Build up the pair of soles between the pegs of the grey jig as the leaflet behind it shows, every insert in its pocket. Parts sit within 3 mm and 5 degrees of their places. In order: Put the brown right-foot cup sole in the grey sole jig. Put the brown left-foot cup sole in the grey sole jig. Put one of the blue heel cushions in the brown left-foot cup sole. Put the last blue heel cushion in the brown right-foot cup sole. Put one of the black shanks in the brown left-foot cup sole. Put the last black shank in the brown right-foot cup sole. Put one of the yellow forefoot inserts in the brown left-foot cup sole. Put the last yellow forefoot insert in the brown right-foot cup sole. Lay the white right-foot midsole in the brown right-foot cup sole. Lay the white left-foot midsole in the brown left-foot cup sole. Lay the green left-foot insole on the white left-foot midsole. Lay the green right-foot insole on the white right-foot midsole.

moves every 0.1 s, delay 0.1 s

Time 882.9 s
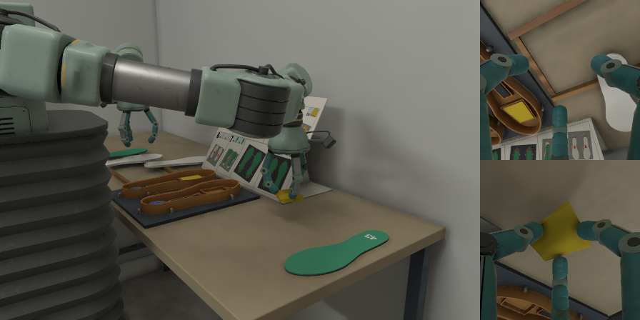C515 R519575473500600500416500445040t500472646i524514647m475514647e503519402 L418562547501600500436501577070t500543647i537479647m463479647e353515573

R441498546500550501500e490505542
R441499545500550501500e489501544
R441499546500550501500e486502546
R441500545500550500500e484501548
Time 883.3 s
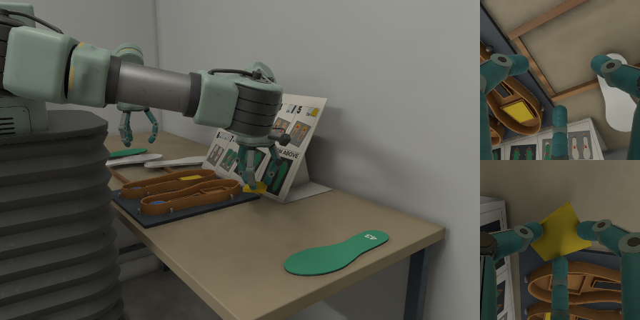C515 R503575485500600500401500489040t500472646i524514647m475514647e500520415 L418562547501600500436501577070t500543647i537479647m463479647e353515573

R443501544500547500500e482500548
R446503542501541500500e480502547
R455509535501530500500e480506540
R466514526501519500500e483507530
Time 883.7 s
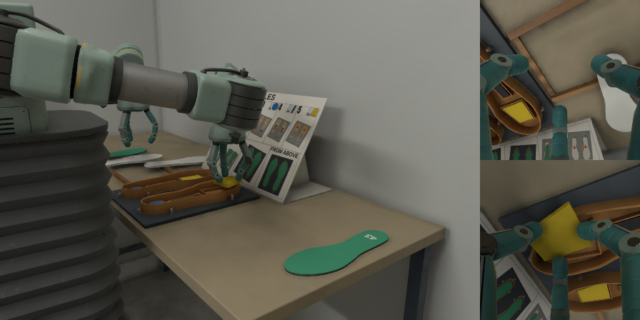C515 R486576499500600500406500534040t500472646i524514647m475514647e494521429 L418562547501600500436501577070t500543647i537479647m463479647e354515573

R479513515
hold
hold
hold
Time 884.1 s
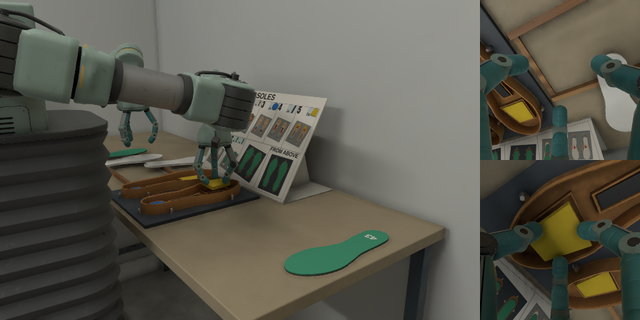C515 R481580503500600500409500541040t500472646i524514647m475514647e492522433 L418562547501600500436501577070t500543647i537479647m463479647e354515573

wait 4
R500499498
hold
hold
R499503497500501500500
R499506497499502499500
